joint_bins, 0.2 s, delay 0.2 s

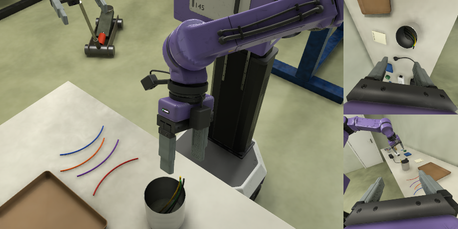R joints 145 98 46 127 132 55 -71, 439 -204 299, 33 91 -25, 94 -35 0, 94. L joints 137 33 45 95 77 83 -74, 598 237 225, 37 24 -90, -92 22 -32, 68. Torso joints 745. Camera 892 449 742, -53 -43 -74, -63 78 0

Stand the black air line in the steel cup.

128 128 128 128 128 128 128 255 138 137 127 142 128 133 130 255 128
